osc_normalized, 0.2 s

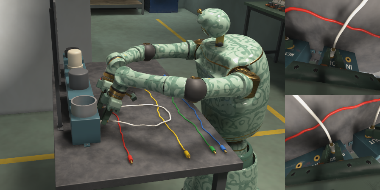R 709 37 47, 39 22 -89, 0 97 24, 14. L 709 175 47, 40 -3 -91, 0 100 -4, 14. Base. Camera 874 1456 754, -23 -88 -41, -97 23 3

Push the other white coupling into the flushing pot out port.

[0.062, 0.004, 0.001, 0.000, 0.000, 0.000, 0.98, 0.060, 0.000, 0.000, 0.000, 0.000, 0.000, 1.00, -0.003, 0.000, 0.000]
